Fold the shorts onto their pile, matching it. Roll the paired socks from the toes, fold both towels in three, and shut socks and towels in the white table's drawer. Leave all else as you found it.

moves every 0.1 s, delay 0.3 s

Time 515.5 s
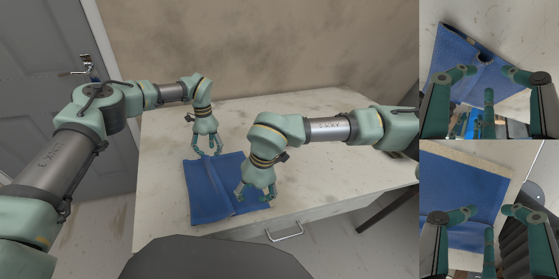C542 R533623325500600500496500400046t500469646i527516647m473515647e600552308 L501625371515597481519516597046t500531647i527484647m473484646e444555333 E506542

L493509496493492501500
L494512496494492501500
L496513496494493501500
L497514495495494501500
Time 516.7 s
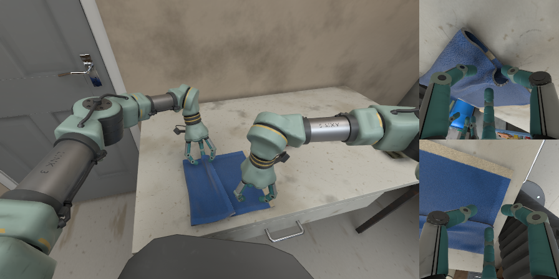C542 R533623325500600500496500400046t500469646i527516647m473515647e600552308 L495633367521593468498533594046t500531647i527484647m473484646e440562332 E506542

L503499490
L502499492
L502499495
L503499497
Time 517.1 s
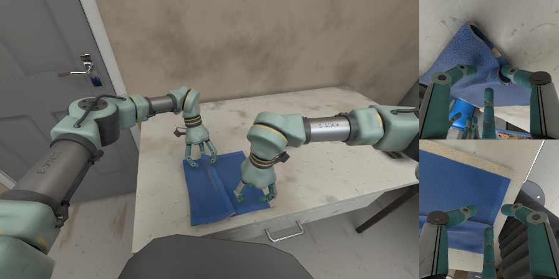C542 R533623325500600500496500400046t500469646i527516647m473515647e600552308 L496633365521593468498533594046t500531647i527484647m473484646e438562332 E506542

L505498498
L507498499
L508498500
L510499500
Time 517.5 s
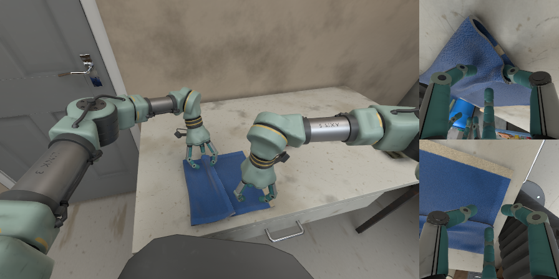C542 R533623325500600500496500400046t500469646i527516647m473515647e600552308 L497633364521593468498533594046t500531647i527484647m473484646e437563332 E506542

L511499501
L512499501
L513498502
L513499501
